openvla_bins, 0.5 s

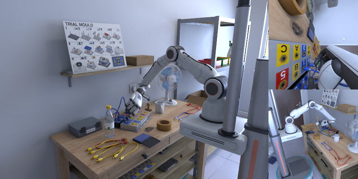R -60 194 1492, -70 71 5, 19 25 -95, 30, tips 23 31 157, 23 103 158, 8 62 107, -14 57 94, -30 55 84. Base. Camera 641, 0 -97 -25

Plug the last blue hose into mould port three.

151 80 121 128 128 128 56 128 128 128 128 128 128 129 128 127 128 128 128 128 128 128 128 128 128
